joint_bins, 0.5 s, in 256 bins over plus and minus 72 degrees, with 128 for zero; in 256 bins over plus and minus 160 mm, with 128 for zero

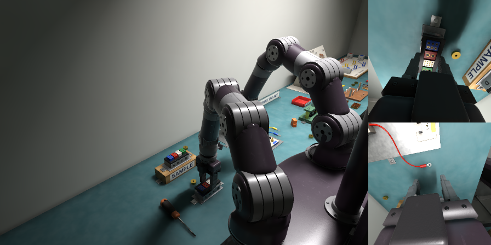R joints 16 34 30 89 0 27 74, 447 -302 129, 0 0 -100, -100 -1 0, 54. L joints -31 49 28 79 0 23 121, 422 -31 57, 0 0 -100, 100 0 0, 48. Torso joints 807. Base. Camera -140 566 817, 66 -56 -50, -67 -75 -4

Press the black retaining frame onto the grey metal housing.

128 129 127 127 128 129 128 146 128 136 128 122 128 126 127 103 128 128 128 128
